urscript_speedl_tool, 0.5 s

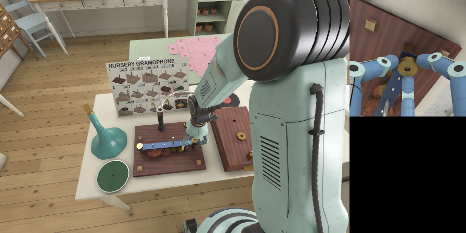R 90 665 351, 0 100 0, 0 0 -100, 28, tips 0 -23 146, 20 11 146, -17 10 146. Base. Head -8 54. Camera 759, 0 81 59, 100 0 0

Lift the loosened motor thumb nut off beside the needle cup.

speedl(in_tool([0.000, 0.000, 0.000, 0.00, -0.01, 2.19]), a=5)
rq_move(193)
set_thumb([0.000, -0.002, 0.000])
set_index([0.004, 0.003, 0.000])
set_middle([-0.009, 0.005, 0.002])
set_base([0.000, 0.000, 0.000])
set_head([0.00, 0.00])
